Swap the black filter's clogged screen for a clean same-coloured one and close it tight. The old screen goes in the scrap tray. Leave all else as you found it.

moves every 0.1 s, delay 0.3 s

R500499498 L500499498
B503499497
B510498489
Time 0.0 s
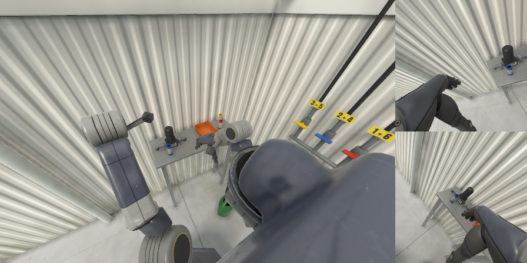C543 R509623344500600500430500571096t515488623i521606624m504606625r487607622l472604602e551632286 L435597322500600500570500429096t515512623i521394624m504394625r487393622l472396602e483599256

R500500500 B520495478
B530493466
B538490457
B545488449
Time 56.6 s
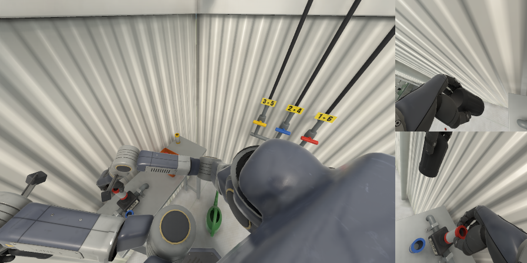C543 R415638307500600500400500505024t515528624i521566625m504569625r488561622l472564609e512617320 L385617262500600500599500517047t515484624i521421625m504422625r487429621l472426609e486587261

R500500498
R500502497
R500504497
R500505498
R500505499
R500505499
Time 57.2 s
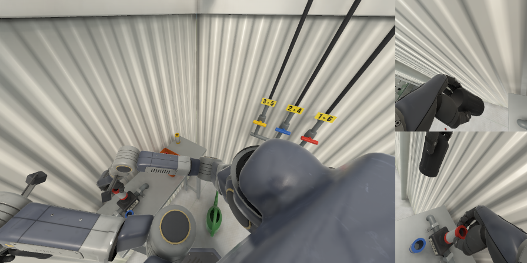C543 R415639307500600500400500505024t515528624i521566625m504569625r488561622l472564609e512617320 L385617262500600500599500517047t515484624i521421625m504422625r487429621l472426609e486587261

R501506499
R501506499
R500505499
R500504499
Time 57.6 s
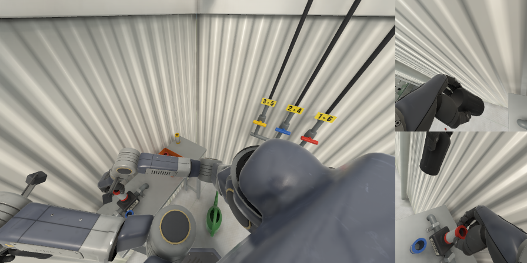C543 R415641307500600500400500505024t515528624i521566625m504569625r488561622l472564609e513618319 L385617262500600500599500517047t515484624i521421625m504422625r487429621l472426609e486587261

R501503498
R501501499
Rt500518494i499487496
Lt500469492
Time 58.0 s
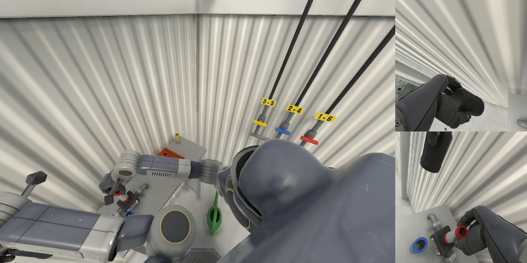C543 R415644307500600500400500505024t515528624i521566625m504569625r488561622l472564609e513619318 L385617262500600500599500517047t515484624i521421625m504422625r487429621l472426609e486587261

R500500499
Rt501510498i500494499m500496499
R500498499t501500500i500501500m500500501
Rt501499500i500502500m500502500r500502500l500502500
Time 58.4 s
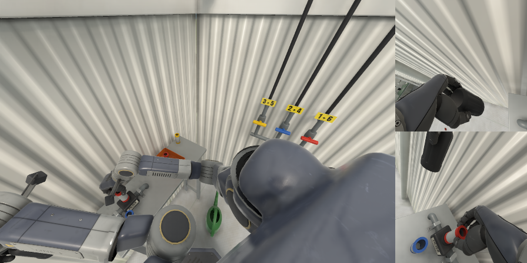C543 R415644307500600500400500505024t514528624i521566625m504569625r488561622l472564609e514619318 L385617262500600500599500517047t515484624i521421625m504422625r487429621l472426609e486587261

Rt500498500i500503500m500503500r500503500l500503500
R501494498t500497500i500504500m500504499r500505500l500505500
R501485498t500491500i500508500m500507500r500511500l500511500 Lt503469492
R504475501500501500500t500484500i500515500m500514500r500517500l500520500 L503499503500501499500
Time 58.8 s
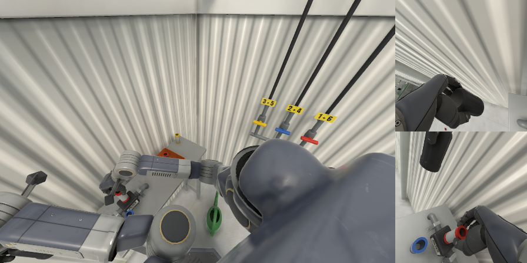C543 R415644307500600500400500505027t515526624i521568625m504570626r488561622l472564609e513619318 L385617262500600500599500517047t514483624i521421625m504422625r487429621l472426609e486587261

R509467505500503500500m500511500e497488512 L508500511500502499500
R521470513500507500500r500512500e508492511 L515500521500503500500
R538481524500512500500 L522500531500504501500
R549491531500515500500 L528500539500505500500e517500490
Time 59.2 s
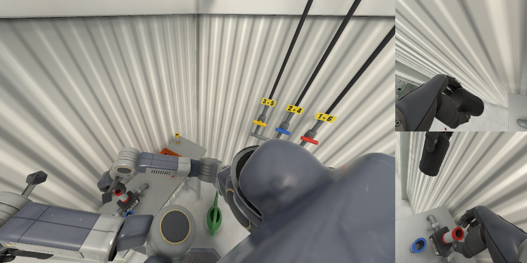C543 R416638307500600500400500505043t515518624i521576626m504577625r487573622l472576610e512617320 L386617263500600500599500516047t514483624i521421625m504422625r487429621l472426609e486587261

R552494533500515500500 L533500546500506500500e516498490
R551495533500516499500 L534500550501506500500e513498492
R550496533500516499500 L533501550501506500500e510498494
R550496533500516499500 L530501545500506499500t504469492e505496498
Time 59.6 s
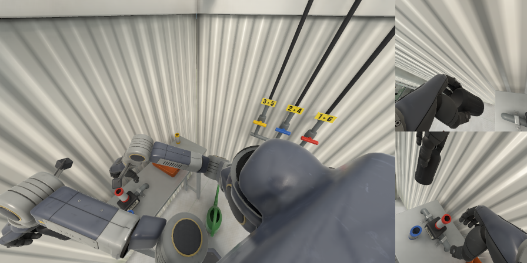C543 R430629317499600500402499521060t515510624i521584625m504584625r487584622l472587609e522618321 L394617276500600499599500510047t514483624i521421625m504422625r487429621l472426609e493588257

R551496533500516499500 L526500538500506499500e502496500
R551496533500516499500 L521500530501504500500e501497501
R550495532500516499500 L515499521501503500500e500498501
R546495529500514499500 L509499511e499499501
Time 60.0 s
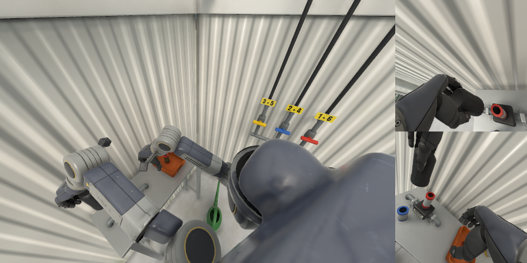C543 R451627332499600500410500544060t515509624i521584625m504584625r487584622l472587609e536624314 L408617297500600499600500501047t514484624i521421625m504422625r487429621l472426609e497587254

R539496525501512499500 L503499503e499498501
R530497519501510499500
R521497513500507500500
R512498507500504500500 L499500498
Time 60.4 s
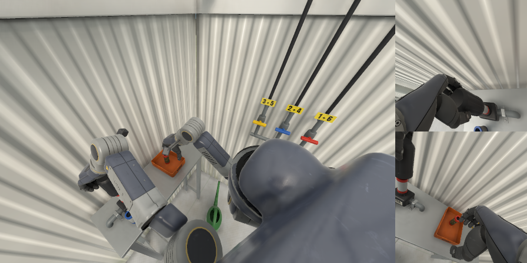C543 R473625346500600499423500564060t515509624i521584625m504584625r487584622l472587609e545626307 L415618308500600500600500497047t515484624i521421625m504422625r487429621l472426609e497586254

R505499502
hold
hold
hold
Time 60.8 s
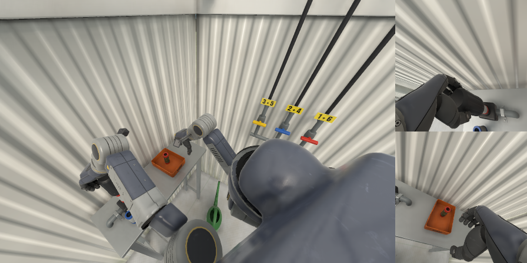C543 R483625353500600500430500572060t515509624i521584625m504584625r487584622l472587609e548627304 L415618308500600500600500497047t515484624i521421625m504422625r487429621l472426609e497586254

hold
hold
R499499498 L500499498
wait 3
L499507498500497500500
L499515497500492500500
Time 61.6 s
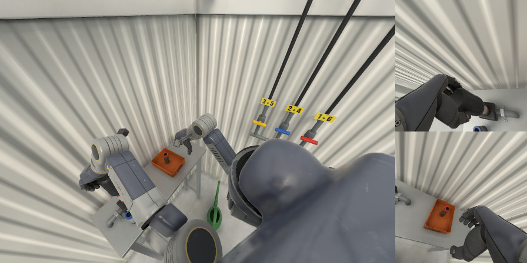C543 R483625353500600500430500572060t515509624i521584625m504585625r487584622l472587609e548627304 L415618308500600500600500497047t515484624i521421625m504422625r487429621l472426609e497586254

L500520497500484500500
L500522499500477500500
L500526499500471500500e484502510
L500528499500468500500e480498514
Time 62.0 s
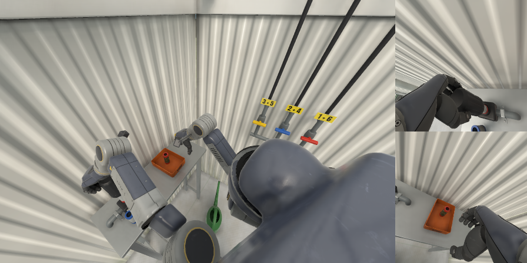C543 R483625353500600500430500572060t515509624i521584625m504584625r487584622l472587609e548627304 L415622308500600500600500505047t515484624i521421625m504422625r487429621l472426609e496588254

L500526499500469500500
L500523498501473500500
L500518498501478500500
L500514498500483500500
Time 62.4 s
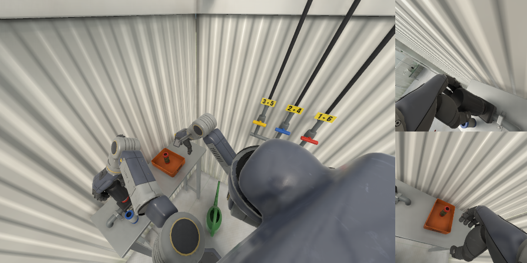C543 R483625353500600500430500572060t515509624i521584625m504584625r487584622l472587609e548626304 L415634308500600499588500547047t515484624i521421625m504422625r487429621l472426609e490589258

L500510498500487500500
L501508499501491500500
L501504499501495500500
L500501498
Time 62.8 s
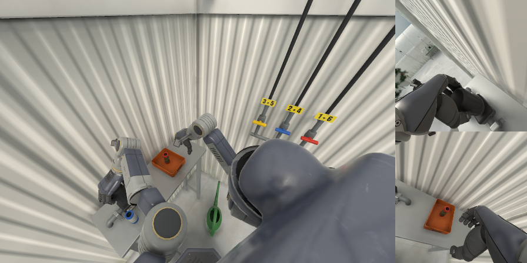C543 R483624353500600500430500572060t515509624i521584625m504584625r487584622l472587609e548626304 L415642308500600499570501572047t515484624i521421625m504422625r487429621l472426609e481589262

hold
hold
L500500498500519500500e516506491
L499501499500538500500
L500501499500550500500
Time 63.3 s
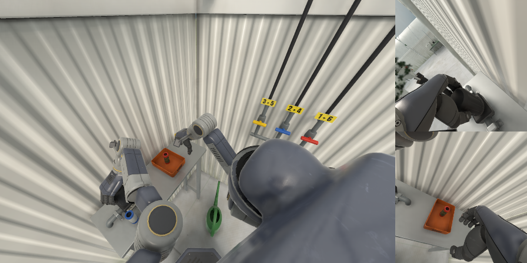C543 R483624353500600500430500572060t515509624i521584625m504584625r487584622l472587609e548627304 L415643308500600500565500576047t515484624i521421625m504422625r487429621l472426609e478589263

L500501499500556500500e532522467
L500500499500555500500
L500500499500551500500t501469492i500520496m500511497e513521474
L500500500501548500500
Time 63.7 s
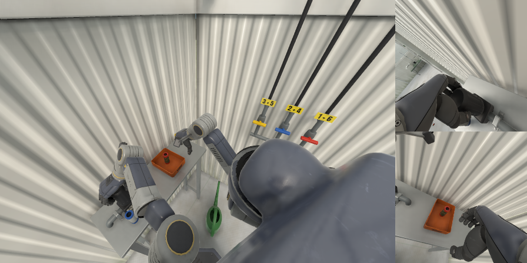C543 R483624353500600500430500572060t515509624i521584625m504584625r487584622l472587609e548627305 L415644308501600500592500538047t516484624i521421625m504422625r487429621l472426609e489595256

L500500500501547500500e496519487
L500500500500546501500
R500499499 L500500500500548501500
L500500500501549500500
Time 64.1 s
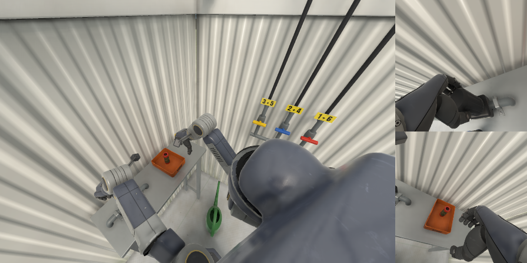C543 R483625353500600500430500572060t515509624i521584625m504584625r487584622l472587609e548627305 L415644308501600500593499463047t515484624i521421625m503423625r487429621l472426609e496603245

L501500500501552499500e464511514
L501500500500557499500
L501500500500560500500e450500524
L501500500501560500500e451490526
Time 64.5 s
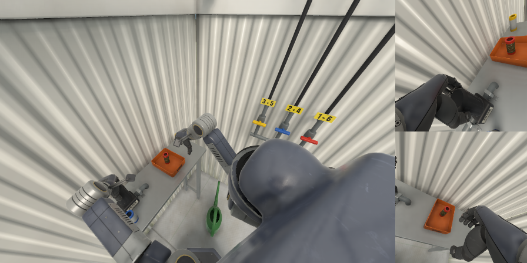C543 R483624353500600500430500572060t515509624i521584625m504584625r487584622l472587609e548627305 L414644308500600500547500411047t514484624i521421625m503423625r487429621l472426609e487611244

L501500499501556499500
L501500499500549499500e458487517
L501500499500535499500
L502500499500516499500
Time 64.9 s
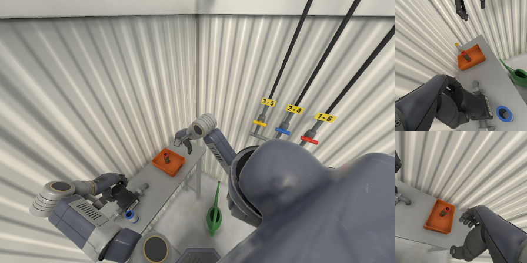C543 R483624353500600500430500572060t515509624i521584625m504584625r487584622l472587609e548626305 L415644308499600500463499407047t514484624i521422625m503423625r487429621l472426609e468611254

L502500499500504500500
hold
hold
L501499499t501483497i500510499m501505499
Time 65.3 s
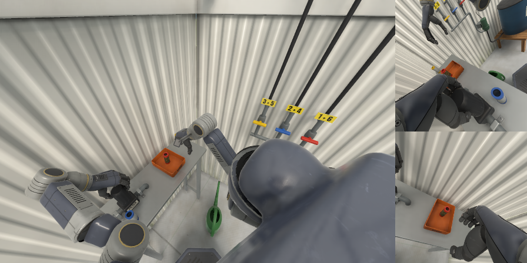C543 R483624353500600500430500572060t515509624i521584625m504584625r487584622l472587609e549627304 L415644308500600500422500437047t515484624i521422625m503423625r487429621l472426609e456607258

L501498499t500499500i500500501m500501500
Lt500502500i500499500m500499500r500498500l500498500
L501498498500497500500t500502500i500497500m500497500r500497500l500497500
L500498498500481500500t500502500i500496500m500496500r500495500l500495500
L500499498500463500500t500508500i500492500m500492500r500488500l500488500e529507492
L501500498500451500500t501507500i500495500m500495500r500489500l501491500
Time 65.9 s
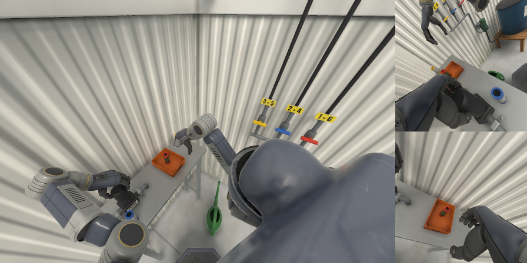C543 R483624353500600500430500572060t515509624i521584625m504585625r487584622l472587609e548627304 L415644308500600500422500438050t515487624i522420626m503422625r487428621l472426609e456607258

L501500498500444500500t501504500i499498500r500491500e549507482
L500499499500441500500t500499500m501499500l500497500
L499499499500441500500t500498500e549497478
L499499499500445501500i500501500
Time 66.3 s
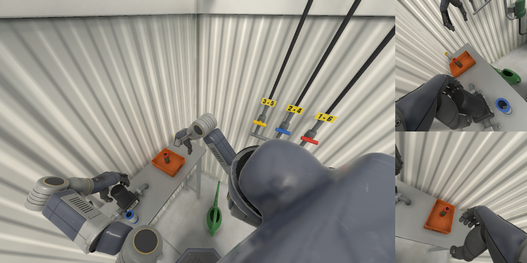C543 R483624353500600500430500572060t515509624i521584625m504584625r487584622l472587609e548626305 L415644308500600500459500409064t515493625i522414626m503415625r487418621l472415610e467610254

L500499499500449501500t500499500e537485489
L500500499500451501500
L501500499500453500500
L501499500500454500500
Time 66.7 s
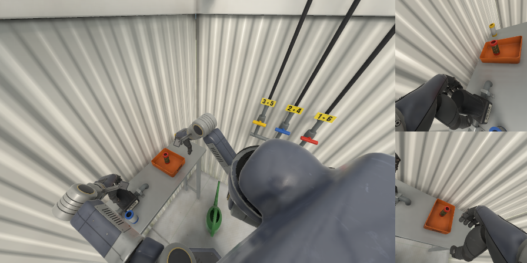C543 R483624353500600500430500572060t515509624i521584625m504584625r487584622l472587609e548627305 L415644308501600500543499410063t515492624i521414626m504415625r487414621l472412610e487609246

L500499500499454500500
L499499500499453501500
L499499499500449501500
L500499499500444500500
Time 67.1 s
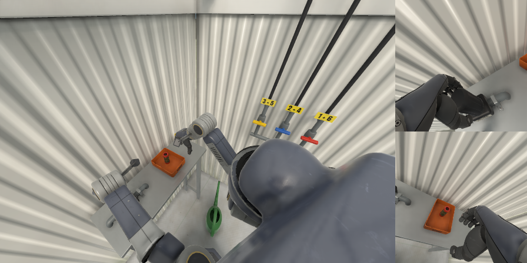C543 R483624353500600500430500572060t515509624i521584625m504585625r487584622l472587609e548626305 L415644308501600501592499460062t515492624i521415626m504415625r487414621l472412610e497602245

L499499499500445500500e465474536
L499499499500452500500
L499499498500466500500
L499499497500484500500
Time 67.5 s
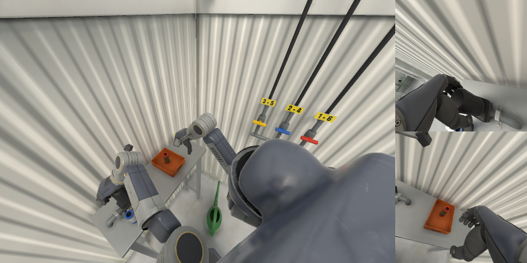C543 R483624353500600500430500572060t515509624i521584625m504584625r487584622l472587609e548626305 L415644308500600500594500534062t515492624i521415626m504415625r487414621l472412610e489596255

hold
hold
L501499499
Lt500492500i500508500m500508500r500509500l500506500
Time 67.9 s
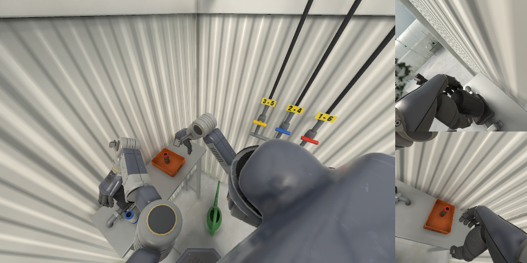C543 R483624353500600500430500572060t515509624i521584625m504584625r487584622l472587609e548626304 L414643308500600500565501576062t515492624i521415626m504415625r487414621l472412610e478588264

L500501499t500488500i500511500m500512500r500512500l500510500
Li500511500m500512500r500512500l500509499
L500501498t500497500i500502500m500499500r500503500l500504499
L501501499501510500500t501484498i500507499m500500499
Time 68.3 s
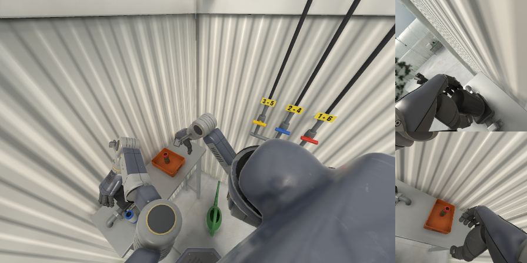C543 R483624353500600500430500572060t515509624i521584625m504584625r487584622l472587609e548626305 L415643308500600500565500576060t515491625i521416626m504416625r487415621l472413610e478588264

L501501499500528500500t502472494i499512498m500503498e524511485
L500501498500544500500t502470493i499515497m500507498
L500501498500554500500t502469492i499520496m500511498r500501500l500501500
L499500498500555500500i500521496m501512498r500504500l500504500e529520468
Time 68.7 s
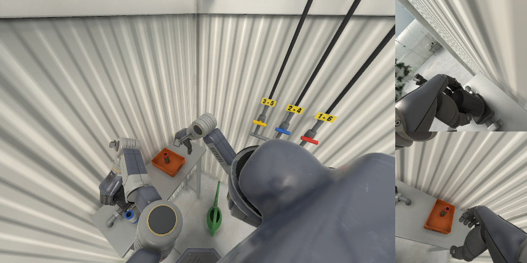C543 R483624353500600500430500572060t515509624i521584625m504584625r487584622l472587609e548626305 L415644308500600500569500572050t515486625i521421626m504421626r487425622l472422609e480589263

L499500497501552500500m501512498
L499500498501549501500t501470492e507522477
L499500499500547501500
L499500499500547500500
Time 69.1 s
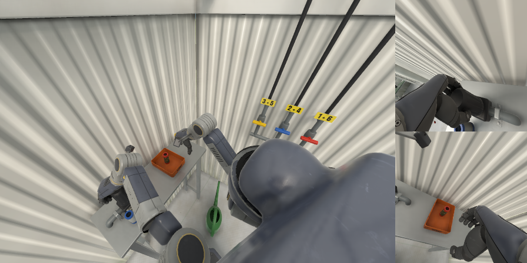C543 R483624353500600500430500572060t515509624i521584625m504584625r487584622l472587609e548626305 L415644308501600500600499507048t516483624i521420625m504421625r487425622l472423609e493598251

L499500499501547500500
L499500499501548500500
L499500499501550500500
L499500499501554500500
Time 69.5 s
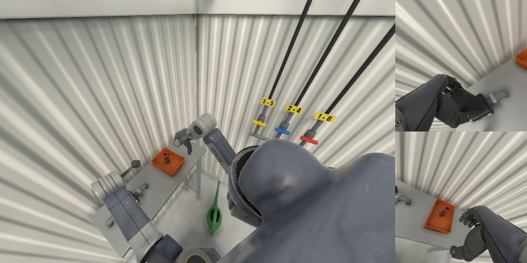C543 R483624353500600500430500572060t515509624i521584625m504584625r487584622l472587609e548626305 L415644308501600499580499440048t516484624i522421625m504421625r487428621l472426609e494605244

L500500500500558500500e452504521
L500500500500560499500e449494526
L500500500501559499500e450488526
L500500499501553499500
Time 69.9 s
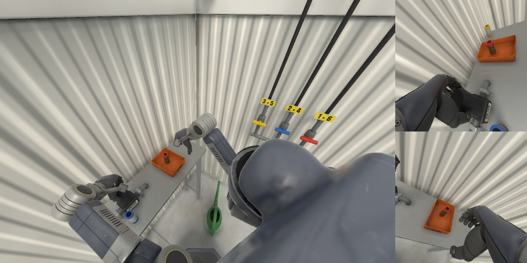C543 R483624353500600500430500572060t515509624i521584625m504584625r487584622l472587609e548626305 L415644308500600499518500402048t516484624i522421625m504422625r487428621l472426609e481612247

L500500499500544499500
L500500499500526499500
hold
hold
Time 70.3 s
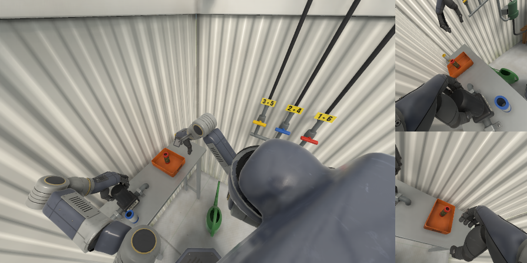C543 R483624353500600500430500572060t515509624i521584625m504584625r487584622l472587609e548626305 L415644308499600500438500421048t516484624i522422625m504422625r487428621l472426609e461609256

L500499499t500476495i499514498m500507499
L500498499t500492499i500505500m500503500
Lt500501500i500499500m500499500r500499500l500499500
L501499499500497500500t500502500i500498500m500498500r500497500l500497500e503497502
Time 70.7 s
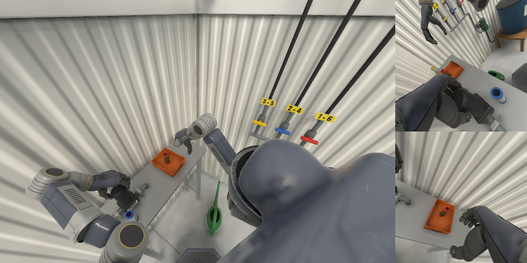C543 R483624353500600500430500572060t515509624i521584625m504584625r487584622l472587609e548626305 L415644308500600500422500438048t516484624i522422625m504422625r487428621l472426609e455608257

L501499499500482500500t500503500i500497500m500497500r500496500l500496500e516501498
L501499498500464500500t500503500i500496500m500496500r500495500l500495500
L501499498500450500500t500507500i500494500m500495500r500489500l500489500e542509486
L500499498500444500500t499505500i499497500r500490500
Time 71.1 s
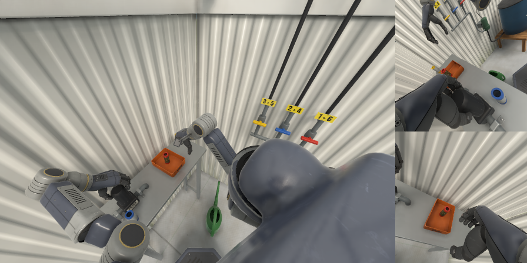C543 R483624353500600500430500572060t515509624i521584625m504584625r487584622l472587609e548626305 L415644308500600500425500434053t516487625i522420626m504420626r487426622l472424609e456608257

L500499498500441500500t499502500e550503479
L499500498500441500500
L500499499500445500500e544490482
L500499499500449501500
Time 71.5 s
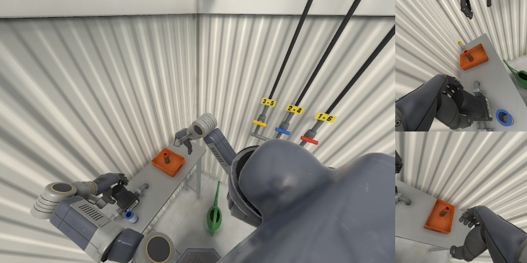C543 R483624353500600500430500572060t515509624i521584625m504585625r487584622l472587609e548626305 L415644308500600500491500400063t516493625i521414626m504415626r487416622l472413609e473611252

L500500499500452501500
L500500499500454500500
L501499500500455500500
L501499500499455500500
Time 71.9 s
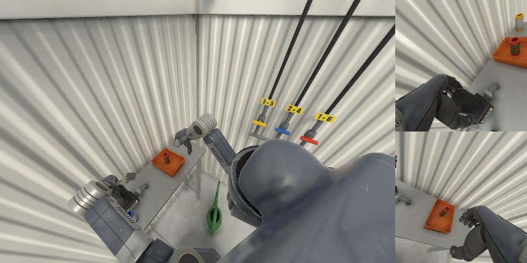C543 R483625353500600500430500572060t515509624i521584625m504584625r487584622l472587609e548627305 L415644308501600500566500425063t515492625i521415626m504415626r487414622l472412609e491608244

L500499500499453500500
L499499500499450500500
L499500499500445500500
L499499499500445501500e467476535
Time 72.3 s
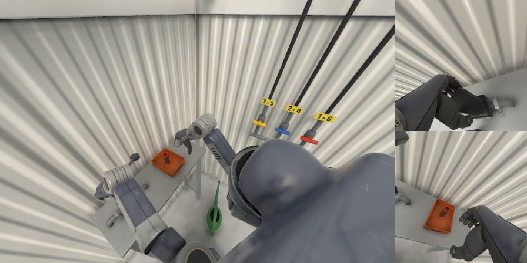C543 R483625353500600500430500572060t515509624i521584625m504585625r487584622l472587609e548627305 L415644308501600500599499483063t515492625i521415626m504415626r487414622l472412609e496601246

L499498499500451501500
L500498499500464500500
L500499498500482500500
hold
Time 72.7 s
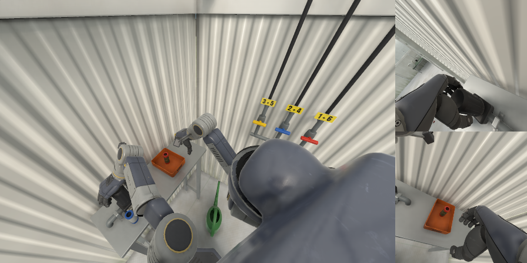C543 R483624353500600500430500572060t515509624i521584625m504584625r487584622l472587609e548626305 L415644308500600500581500558063t515492625i521415626m504415626r487414622l472412609e486593258

hold
hold
hold
hold
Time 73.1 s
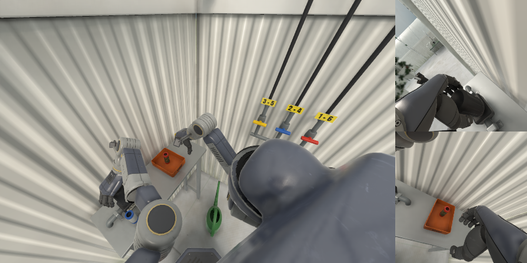C543 R483624353500600500430500572060t515509624i521584625m504584625r487584622l472587609e548626305 L415644308500600500565500576063t515492625i521415626m504415626r487414622l472412609e478588264

L499500499
hold
L500500499
hold
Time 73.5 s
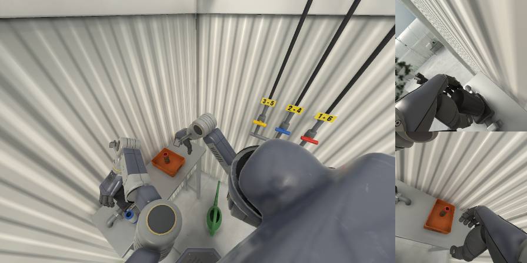C543 R483624353500600500430500572060t515509624i521584625m504584625r487584622l472587609e548626305 L415644308500600500565500576063t515492625i521415626m504415626r487414622l472412609e478588264

hold
L500500498t500496500i500502500m500504500r500503500l500504500
L500501498t500488500i500510500m500512500r500512500l500512500
Lt500488500i500511500m500512500l500512500
L500500498500503500500t500490500i500511500m500506500r500506500l500505500
L500500498500519499500t500494499i500502499m500502499r500501500e517506490
